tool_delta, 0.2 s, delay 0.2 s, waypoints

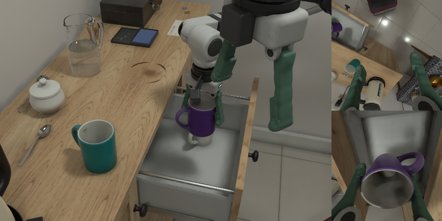R 95 619 756, 1 100 0, -81 1 58, 90. L 104 274 371, 0 100 0, 49 0 -87, 100. Camera 1421, 0 63 78, 100 0 0

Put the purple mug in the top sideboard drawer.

R501500598499501496480 L500500500
